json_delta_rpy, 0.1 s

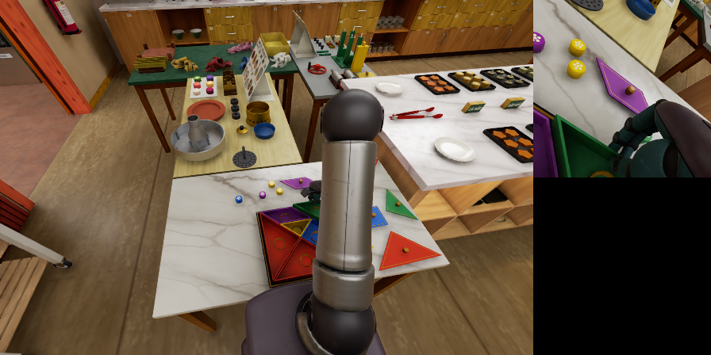R 494 -132 68, -8 1 -100, 100 2 -7, 0, tips 15 42 124, 24 55 125, 6 55 125, -10 43 56, -22 42 50. Base. Camera 19 141 825, 64 -10 -76, -16 -99 0

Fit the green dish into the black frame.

{"arm": {"position": {"x": 0.3, "y": -0.4, "z": -4.9}}}
